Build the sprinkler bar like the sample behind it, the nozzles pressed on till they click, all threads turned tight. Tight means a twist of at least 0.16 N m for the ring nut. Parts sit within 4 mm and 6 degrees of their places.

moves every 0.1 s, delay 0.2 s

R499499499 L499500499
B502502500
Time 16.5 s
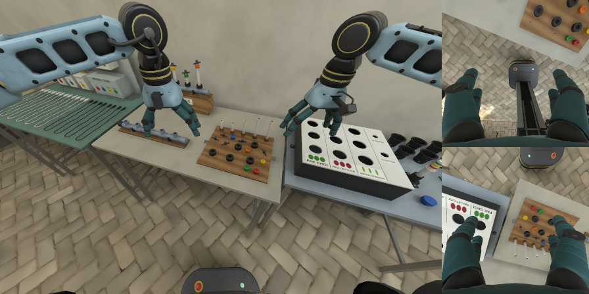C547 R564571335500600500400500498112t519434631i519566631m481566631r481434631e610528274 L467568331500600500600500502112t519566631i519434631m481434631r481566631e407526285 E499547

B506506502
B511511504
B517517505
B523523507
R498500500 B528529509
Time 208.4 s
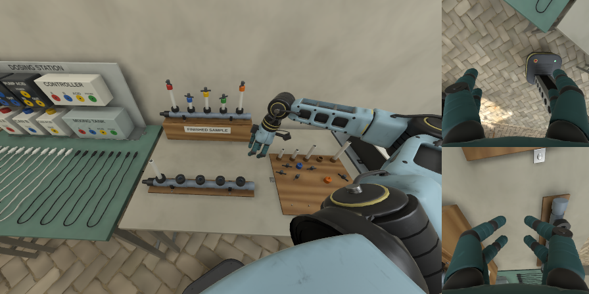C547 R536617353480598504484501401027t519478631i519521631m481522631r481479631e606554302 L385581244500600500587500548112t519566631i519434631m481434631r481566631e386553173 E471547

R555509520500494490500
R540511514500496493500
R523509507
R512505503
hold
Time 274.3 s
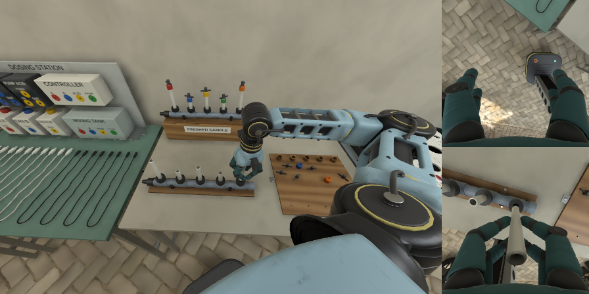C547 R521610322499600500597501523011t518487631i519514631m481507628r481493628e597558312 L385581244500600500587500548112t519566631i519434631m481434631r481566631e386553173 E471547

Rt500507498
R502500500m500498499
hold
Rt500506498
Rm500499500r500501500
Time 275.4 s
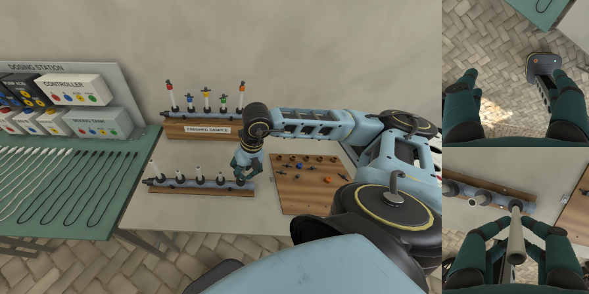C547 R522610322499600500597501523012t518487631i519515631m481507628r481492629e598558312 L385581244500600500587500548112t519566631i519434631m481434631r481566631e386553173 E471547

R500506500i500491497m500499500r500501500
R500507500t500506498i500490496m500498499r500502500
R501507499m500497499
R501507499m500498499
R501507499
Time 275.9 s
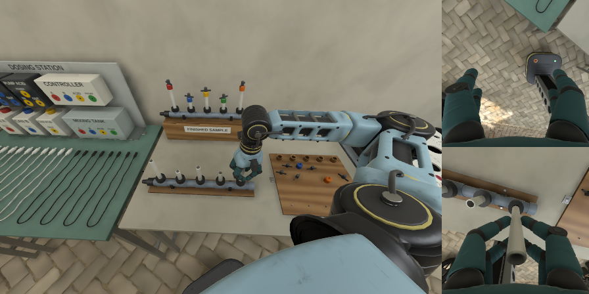C547 R521612322499600500597501523011t518487631i519515631m481507628r481493628e598559312 L385581244500600500587500548112t519566631i519434631m481434631r481566631e386553173 E471547

R501507499
R500507499
R500506500
R501506500t500505498i500491497m500499500r500501500
R501507500
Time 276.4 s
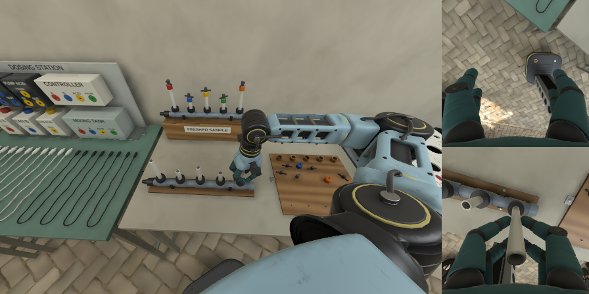C547 R521615322499600500597501523011t518487631i519515631m481507628r481493628e598559312 L385581244500600500587500548112t519566631i519434631m481434631r481566631e386553173 E471547

R501507499r500500499
R501507499m500499500
R500506499
R501507499
R501506499
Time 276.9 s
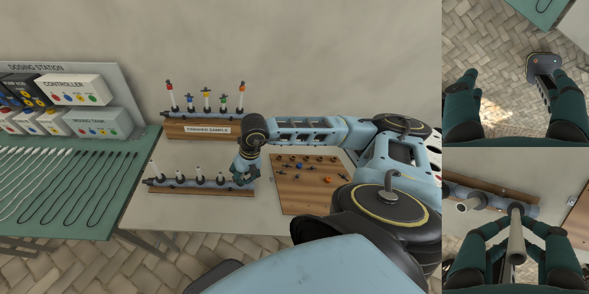C547 R521618322499600500597501523012t518487631i519515631m481507629r481492628e597560312 L385581244500600500587500548112t519566631i519434631m481434631r481566631e386553173 E471547

R501504499
Rt500507497i500488495m500497498r500504499
R501500500t500509496i500485494m500493496r500507497
hold
Rt500509497m500494497r500506498
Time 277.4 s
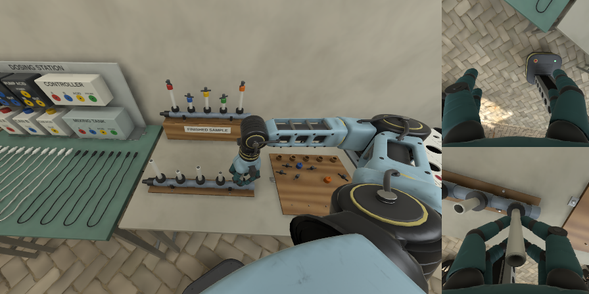C547 R521619322499600500597501523011t518487630i519514630m481507628r481493628e598560312 L385581244500600500587500548112t519566631i519434631m481434631r481566631e386553173 E471547

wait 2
R501500499
Rt500505498i500492497m500497499r500503499
Rt500501500i500499500m500499500r500501500
Rt500498500i500502500m500502500r500498500
Rt500496500i500504500m500504500r500496500
Rt500491500i500508500m500510501r500490501
Rt500491500i500508500m500512502r500488502
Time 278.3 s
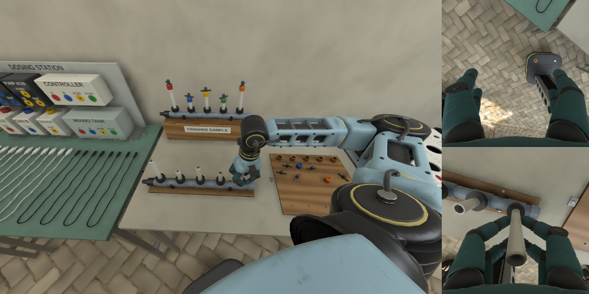C547 R521619322499600500597501523013t518486631i519516631m481507628r481493628e598560312 L385581244500600500587500548112t519566631i519434631m481434631r481566631e386553173 E471547

Rt500495500i500504500m500511502r500489502
hold
Rm500504501r500496501
Rm500503501r500497501
hold
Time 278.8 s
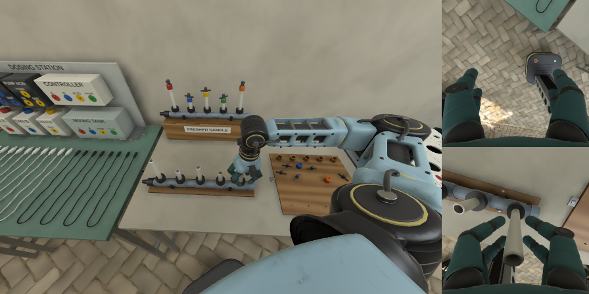C547 R521619322499600500597501523030t518477631i519523631m481521630r481479630e598560312 L385581244500600500587500548112t519566631i519434631m481434631r481566631e386553173 E471547

hold
hold
hold
hold
hold
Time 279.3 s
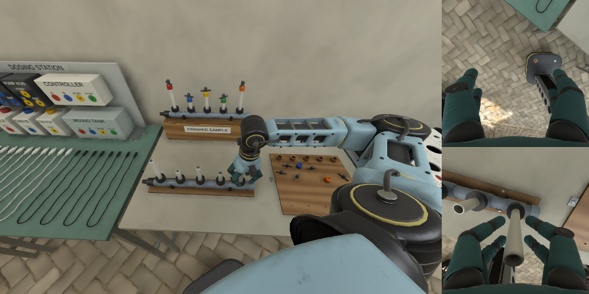C547 R521619322499600500597501523030t518477631i519523631m481523631r481477631e598560312 L385581244500600500587500548112t519566631i519434631m481434631r481566631e386553173 E471547

hold
hold
hold
hold
hold
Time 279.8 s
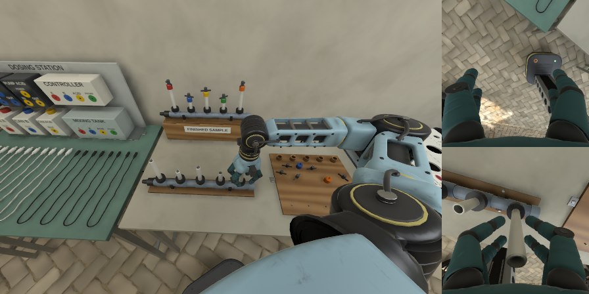C547 R521619322499600500597501523030t518477631i519523631m481523631r481477631e598560312 L385581244500600500587500548112t519566631i519434631m481434631r481566631e386553173 E471547

hold
hold
hold
hold
hold
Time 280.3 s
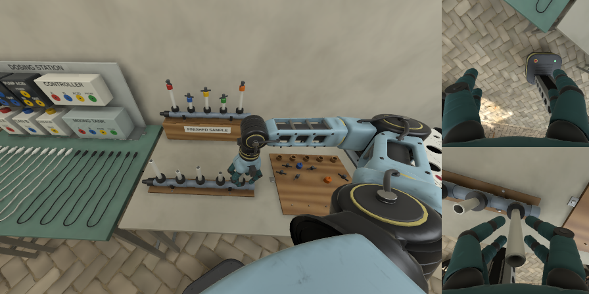C547 R521619322499600500597501523030t518477631i519523631m481523631r481477631e598560312 L385581244500600500588500548112t519566631i519434631m481434631r481566631e386553173 E471547

hold
R500499499495501499500t500491500i500509500m500509500r500491500
R500498500489501498500
R500497502481502496500
R499497504475502495500
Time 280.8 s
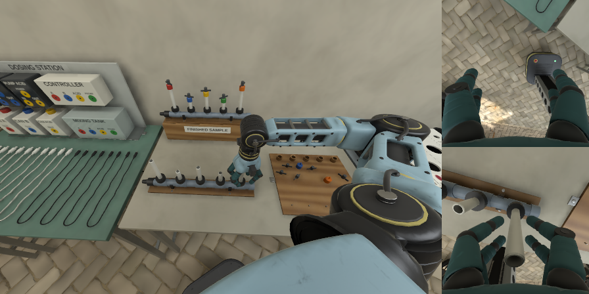C547 R521619322500600499597501523033t518475631i519525631m481524631r481476631e597560312 L385581244500600500587500548112t519566631i519434631m481434631r481566631e386553173 E471547

R499496504471502494500r500498500
R499497504470502494500m500501500
R499498504469502494500
R499500505469502494500
R499505505468502494500
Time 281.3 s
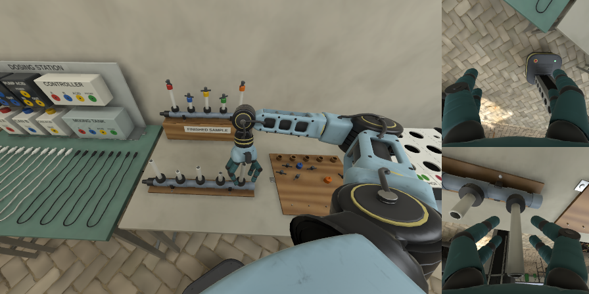C547 R521618323507593463598501519047t518468631i519532631m481532631r481468631e591563317 L385581244500600500588500548112t519566631i519434631m481434631r481566631e386553173 E471547

R499511505470502494500
R500519504477502496500
R500524502485503497500
R501523500
R501518499497502499500t500506500i500494500m500494500r500506500
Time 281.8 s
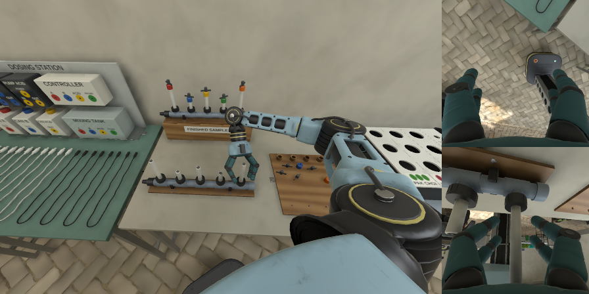C547 R521621324511570430599500516047t518468631i519532631m481532631r481468631e580570322 L385581244500600500588500548112t519566631i519434631m481434631r481566631e387553172 E471547

R501511499t500503500i500496500m500496500r500504500
R501506499500501500500t500511498i500483496m500482496r500518496
Rt500504500i500495500m500495500r500505500
Rt500503501i500502501m500496501r500504501
Rt500505499i500492498m500494499r500506499
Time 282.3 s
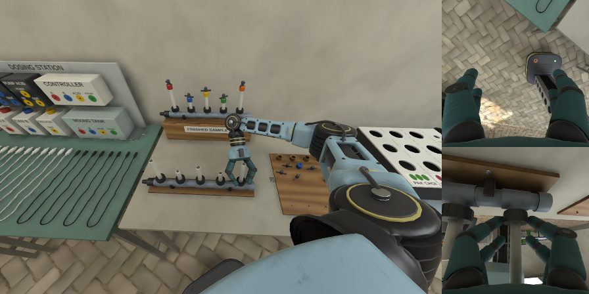C547 R521627324510567426599500514033t518475630i519525630m481522630r481478630e577574323 L385581244500600500587500548112t519566631i519434631m481434631r481566631e387553172 E471547

Rt500515495i500475491m500478491r500522491
Rt500524489i500461481m500466481r500534481
Rt500525490i500461480m500471483r500528483
Rt500525490i500461480m500481489r500519489
Rt500524491i500463482m500483490r500517491
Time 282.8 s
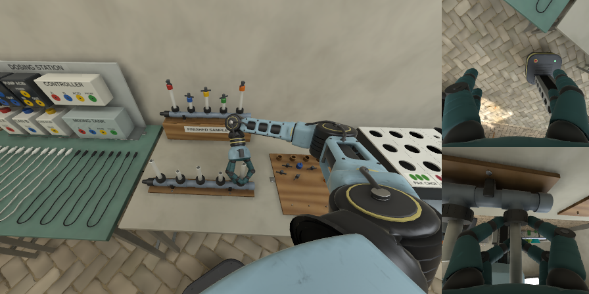C547 R521627324510567426599500514030t518477630i519524630m481505625r481495625e577574323 L385581244500600500587500548112t519566631i519434631m481434631r481566631e387553173 E471547

Rt500522492i500465484m500485492r500515492
Rt500521493i500467486m500486493r500514493
Rt500520494i500469487m500488494r500512494
Rt500519494i500470488m500489495r500511495
R501500500500502500500t500513497i500478493m500496499r500503499
R501500500500512500500t500507499i500488497m500505502r500495502
R500500500500523500500t500506499m500505502r500494502
R500500500500532500500i500488497
R500500500500537500500t500508498i500487497r500499501
R501500499500539500500t500509497i500485496m500499499r500502499
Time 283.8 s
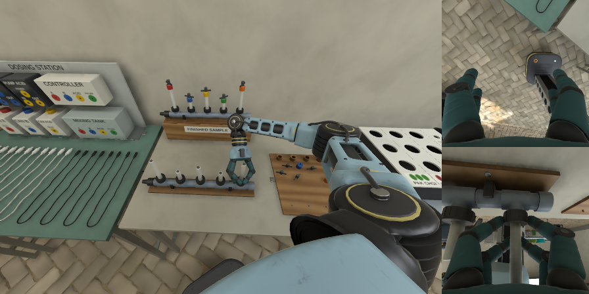C547 R521627324506567426600500507032t518476631i519524631m481508627r481492627e580573321 L385581244500600500587500548112t519566631i519434631m481434631r481566631e387553172 E471547

R500500500500539500500t500511497i500483495m500496498r500504498
R500500500500539500500i500481495m500495498r500505498
R500500500500539500500t501513496i500478493m500493497r500507497
R501500500500536500500i500479493m500495498r500505498
R501500500500532501500i500480494m500497499r500503499
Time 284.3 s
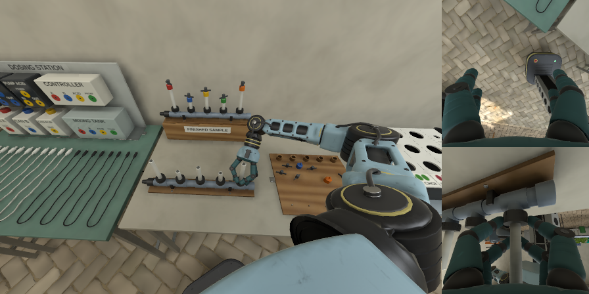C547 R519627324466567434589500454031t518477631i519524631m481507627r481492627e594568313 L385581244500600500587500548112t519566631i519434631m481434631r481566631e386553173 E471547

R501500500500529501500t500512496i500481494m500498499r500502499
R500500500500528500500t500511497i500482495m500499500r500501500
R500500500500528500500i500483495
R500499500500527500500m500499500r500501500
R500499499500523500500t500510497i500484495m500500499r500500499
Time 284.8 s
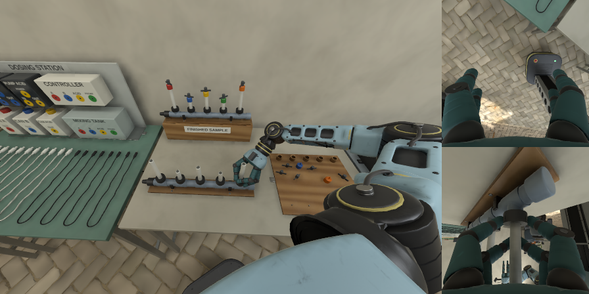C547 R519627325443567453563500423031t518477631i519523631m481507627r481493626e604559304 L385581244500600500587500548112t519566631i519434631m481434631r481566631e386553173 E471547

R500499499500519500500i500485496r500499500
Rt500509497m500501500
R500499499500507501500t501510497m500499500r500501500
Rt501512497i500483495m500498500r500502500
Rt501513496i500482494m500496498r500504498
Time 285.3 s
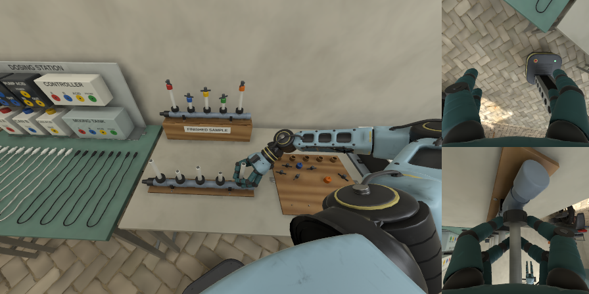C547 R518627326431567474535500406031t518476631i519523631m481507627r481492627e609553298 L385581244500600500587500548112t519566631i519434631m481434631r481566631e386553173 E471547

Rm500497499r500503499
Rt500511496i499484495m500499499r500501499
R500500500500502500500t500511497i499485496
R500500500500506500500t500510497m500501500r500499500
R500500500500510500500m500500501r500501500
R500499500500510500500t501511497m500499500r500501500
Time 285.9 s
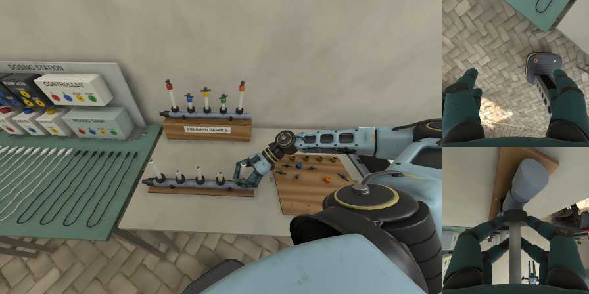C547 R518627325430567476533500405030t518476631i519523631m481507627r481493627e609552298 L385581244500600500588500548112t519566631i519434631m481434631r481566631e386553173 E471547

Ri499484495m500498499
hold
hold
Ri499485496m500500501
hold
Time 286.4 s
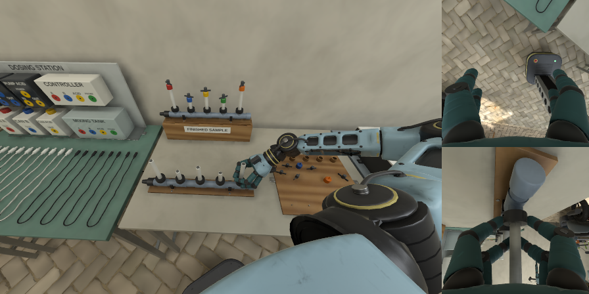C547 R518627326428567482524500403031t518476631i519523631m481507627r481492627e610550296 L385581244500600500587500548112t519566631i519434631m481434631r481566631e386553173 E471547

R500500499500502500500t500510497i499485496r500499500
R500500499500506500500i499486496m500500499
R500500499500510500500i499487497m500501500
R500499500500510500500t501509498i499487497r500499501
Rt501510497i499486496m500500499r500501500
Rt501511497i499485496
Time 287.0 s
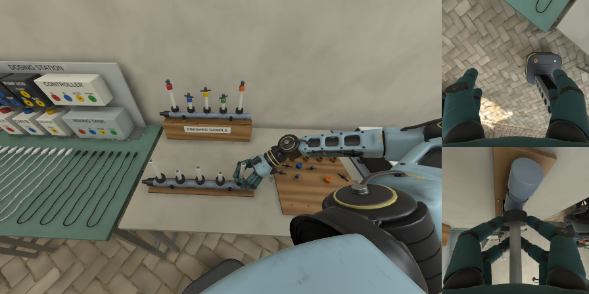C547 R518628326427567487518500402031t518476631i519523631m481508627r481492627e610550295 L385581244500600500587500548112t519566631i519434631m481434631r481566631e386553173 E471547

Ri499485496
Ri499486496
Rt501510497i499486497m500500501
R500500499500502500500i499486497
R500500499500507500500i499485497
R500500499500511500500i499486496e503497493
